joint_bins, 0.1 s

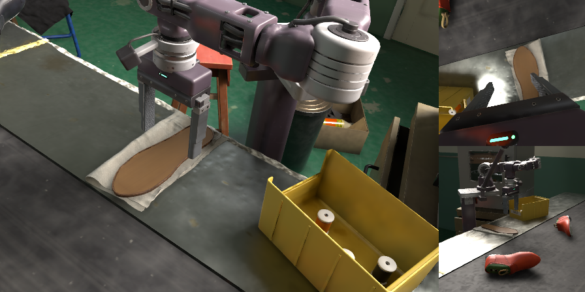R joints 27 84 -93 116 83 90 -89, 190 -304 907, 0 0 -100, -81 -59 0, 95. Camera 756 -446 1380, -71 29 -64, 29 95 11

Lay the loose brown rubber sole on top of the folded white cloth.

done
